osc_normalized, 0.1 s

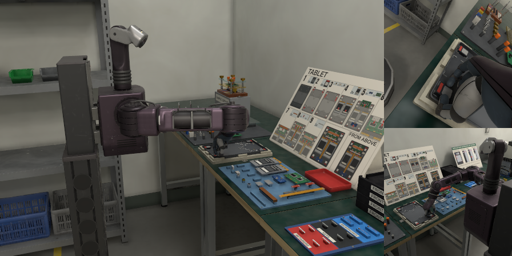R 416 60 14, -14 -13 -98, -7 99 -12, 9, tips 15 24 91, 15 54 92, 6 37 54, -8 35 49, -18 34 44. Base. Camera -13 -1329 565, 22 93 -28, 97 -23 -2

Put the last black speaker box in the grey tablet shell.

[0.000, 0.000, 0.000, 0.000, 0.000, 0.000, 1.00, -0.002, -0.018, 0.006, -0.005, 0.011, 0.003, 0.000, 0.000, 0.000, 0.000, 0.000, 0.000, 0.000, 0.000, 0.000, 0.000, 0.000, 0.000]
